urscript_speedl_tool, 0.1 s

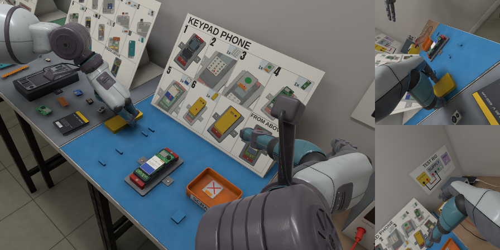R 191 293 288, -2 45 89, 99 11 -3, 119, tips 21 -14 152, 30 130 154, 6 130 155. L -134 566 622, 23 94 25, -75 1 66, 31, tips 21 -20 153, 22 -88 155, 9 -54 93. Camera 586, 6 68 73, 100 -9 0

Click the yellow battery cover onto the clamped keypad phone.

speedl(in_tool([0.001, -0.002, 0.003, 0.00, 0.00, 0.00]), a=5) # right
rq_move(0) # right
set_thumb([0.000, 0.000, 0.000]) # right
set_index([0.000, 0.000, 0.000]) # right
set_middle([0.000, 0.000, 0.000]) # right
speedl(in_tool([0.001, 0.003, 0.000, 0.00, 0.00, 0.00]), a=5) # left
rq_move(230) # left
set_thumb([0.010, -0.115, -0.041]) # left
set_index([0.025, 0.101, -0.044]) # left
set_middle([0.000, 0.000, 0.000]) # left
